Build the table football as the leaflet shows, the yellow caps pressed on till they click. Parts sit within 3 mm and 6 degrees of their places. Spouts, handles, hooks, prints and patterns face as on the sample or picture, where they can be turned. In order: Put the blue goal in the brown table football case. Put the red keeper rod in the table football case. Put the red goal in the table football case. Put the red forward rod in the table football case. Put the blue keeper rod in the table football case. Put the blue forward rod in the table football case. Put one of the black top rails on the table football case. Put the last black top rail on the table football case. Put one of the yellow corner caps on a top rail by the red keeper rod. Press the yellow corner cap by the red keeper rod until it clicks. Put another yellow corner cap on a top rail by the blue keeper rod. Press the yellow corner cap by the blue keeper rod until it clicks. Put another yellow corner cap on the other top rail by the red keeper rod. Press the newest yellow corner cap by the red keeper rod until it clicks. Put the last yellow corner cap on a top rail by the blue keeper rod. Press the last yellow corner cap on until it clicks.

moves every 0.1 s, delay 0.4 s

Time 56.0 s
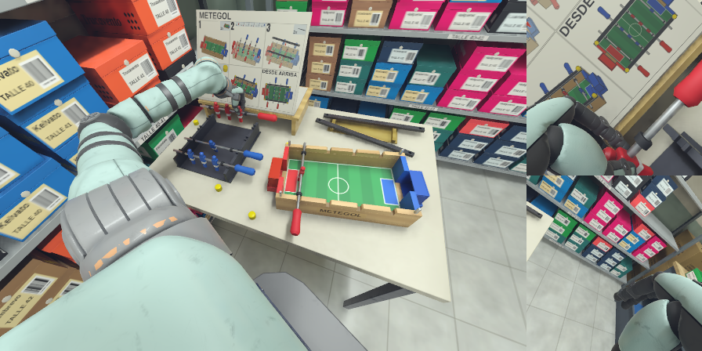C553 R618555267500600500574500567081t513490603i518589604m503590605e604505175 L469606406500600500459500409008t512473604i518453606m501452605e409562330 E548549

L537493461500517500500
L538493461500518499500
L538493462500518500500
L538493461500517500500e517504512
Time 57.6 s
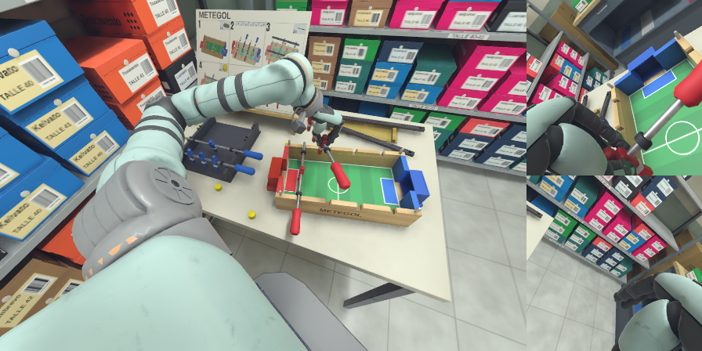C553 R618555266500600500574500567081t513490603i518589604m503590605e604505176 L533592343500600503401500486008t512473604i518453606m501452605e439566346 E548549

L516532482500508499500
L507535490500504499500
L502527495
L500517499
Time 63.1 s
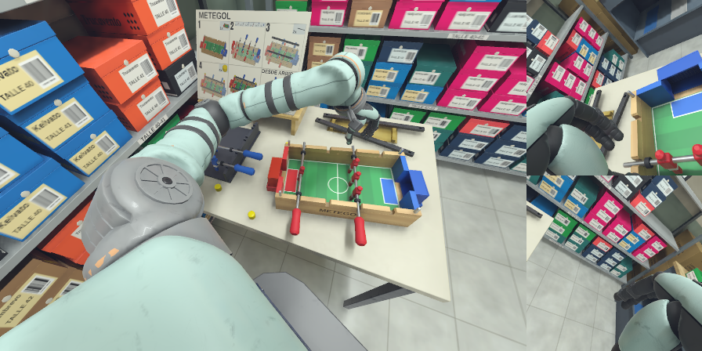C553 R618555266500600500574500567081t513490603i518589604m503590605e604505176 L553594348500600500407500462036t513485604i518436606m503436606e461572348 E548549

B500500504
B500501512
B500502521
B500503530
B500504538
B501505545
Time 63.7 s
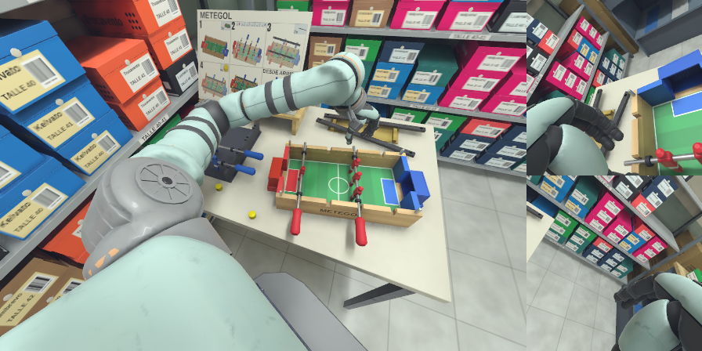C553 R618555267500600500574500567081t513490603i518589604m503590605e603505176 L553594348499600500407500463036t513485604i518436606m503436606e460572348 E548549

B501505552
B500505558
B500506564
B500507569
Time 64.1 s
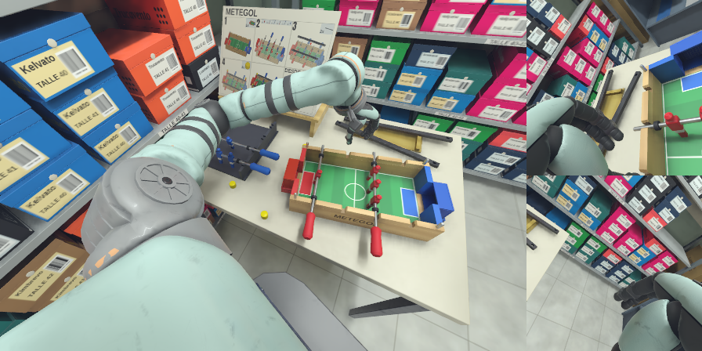C553 R618555267500600500574500567081t513490603i518589604m503590605e603505173 L553594348499600500407500463036t513485604i518436606m503436606e463572348 E548549

B500507573
B500507575
B501508578
B501508579
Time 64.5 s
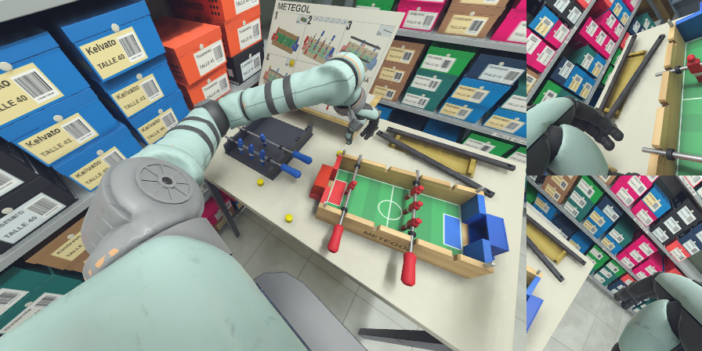C553 R618555266500600500574500567081t513490603i518589604m503590605e603505176 L552594348499600500407500463036t513485604i518436606m503436606e460572348 E548549

B500507579
B500507579
B500508577
B500508575
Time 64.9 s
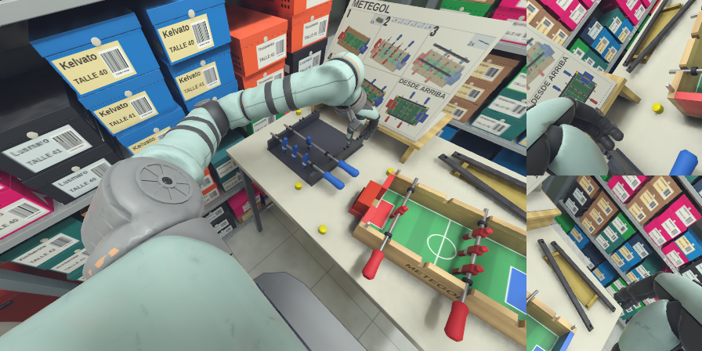C553 R618555266500600500574500567081t513490603i518589604m503590605e604505175 L553594348500600500407500463036t513485604i518436606m503436606e460572348 E548549

B500507571
B500506567
B500506561
B501505555
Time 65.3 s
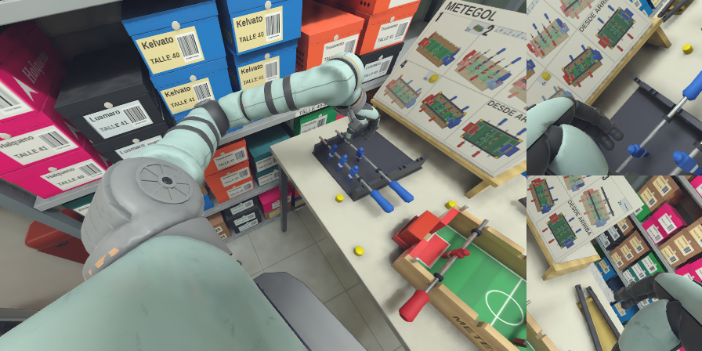C553 R618555266500600500574500567081t513490603i518589604m503590605e604505175 L552594348500600500407500463036t513485604i518436606m503436606e460572348 E548549

B501504549
B500504542
B500504533
B500503525
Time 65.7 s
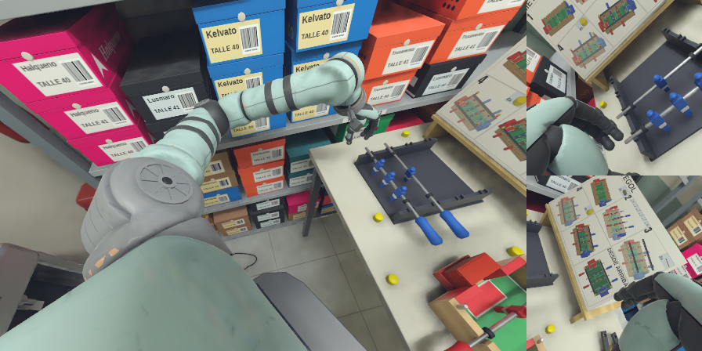C553 R618555266500600500574500567081t513490603i518589604m503590605e604505175 L553594348500600500407500463036t513485604i518436606m503436606e461572348 E548549

B500501517
B500500509
hold
hold
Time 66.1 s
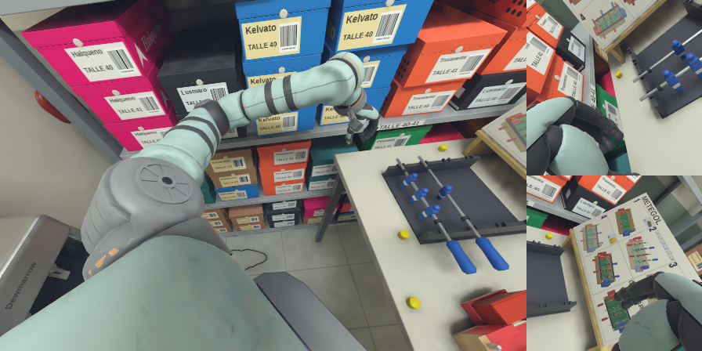C553 R618555266500600500574500567081t513490603i518589604m503590605e604505175 L553594348500600500407500463036t513485604i518436606m503436606e461572347 E548549

hold
hold
hold
E493500
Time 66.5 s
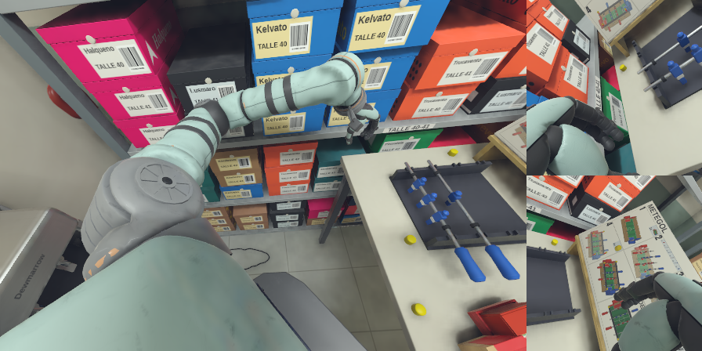C553 R618555266500600500574500567081t513490603i518589604m503590605e604505176 L553594348500600500407500463036t513485604i518436606m503436606e460572348 E548549

E474500
E445500
E414500
E386500
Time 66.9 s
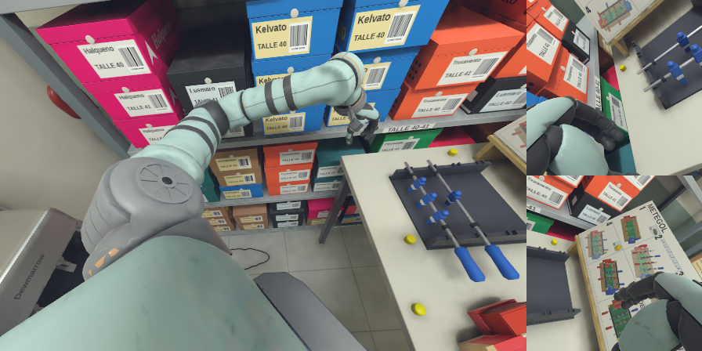C553 R618555267500600500574500568081t513490603i518589604m503590605e604505176 L552594348500600500407500462036t513485604i518436606m503436606e460572347 E547549

E364500
E350500
E344500
E346500
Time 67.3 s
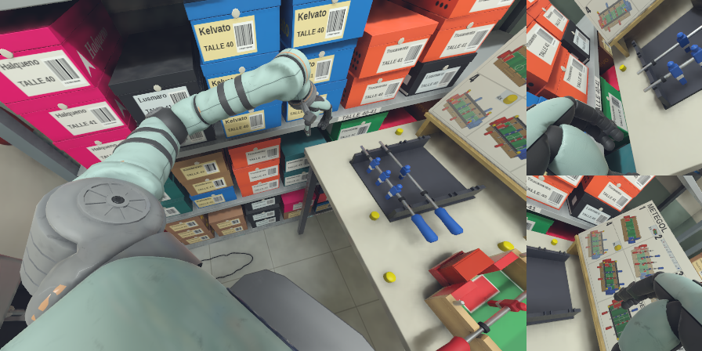C554 R600555303500600500548500588081t513490603i518589604m503590605e616505213 L512594359500600500424500435036t513485604i518436606m503436606e424571329 E529549

E357500
E376500
E403500
E435500
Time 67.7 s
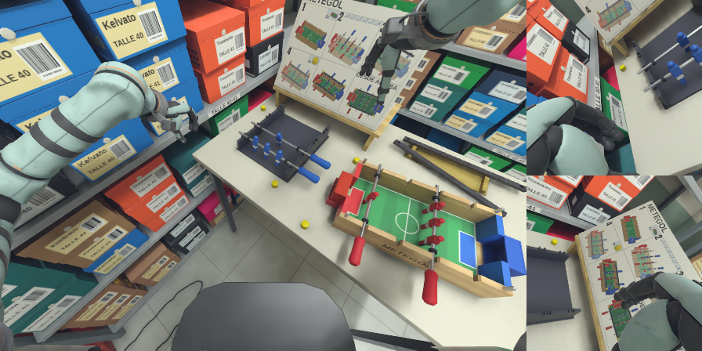C555 R542555347500600500492500600081t513490603i518589604m503590605e606505280 L438593345500600500473500404036t513485604i518436606m503436606e382571272 E495549

hold
hold
hold
hold
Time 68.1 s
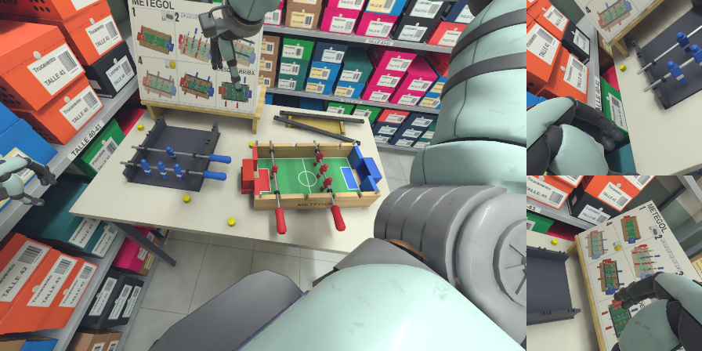C554 R474555353500600500440500580081t513490603i518589604m503590605e563505330 L387594296500600500528500404036t513485604i518436606m503436606e377572204 E463549

hold
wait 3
R498499498499500501500
R494501495496501504500
R489502491493503506500
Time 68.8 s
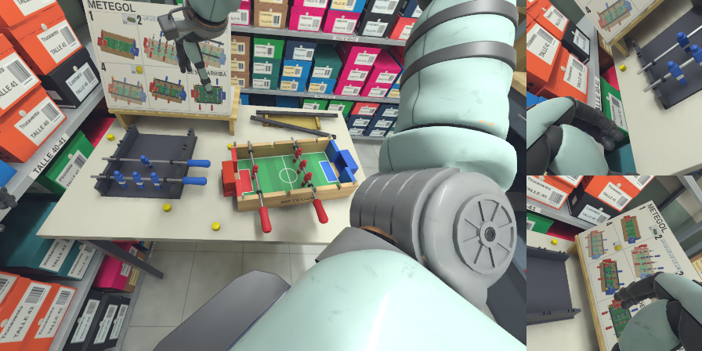C554 R468555351500600500436500577081t513490603i518589604m503590605e558505333 L383594290500600500533500406036t513485604i518436606m503436606e379572198 E460549

R484503488490504509500e491500502
R479503485487504512500e490500502
R475503482483506514500e489505505
R471503479478508515500e486508507
R467501476474510517500e485508507
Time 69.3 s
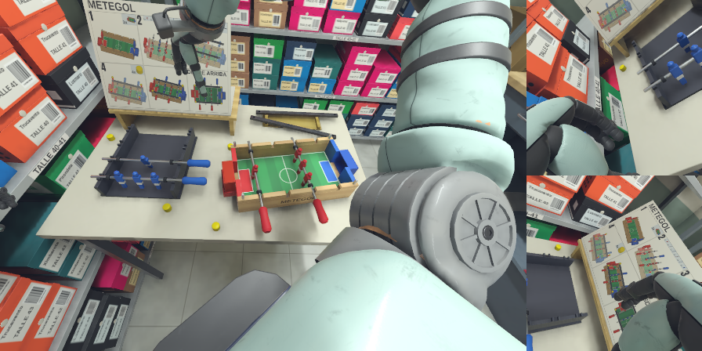C554 R464556348493599492439502579081t513490603i518589604m503590605e556506334 L383594290500600500533500406036t513485604i518436606m503436606e379572198 E460549

R464498474469512519500e483509507
R462494473464514520500e482511507
R461490474459516520500e481514508
R460486476454518519500e479518509
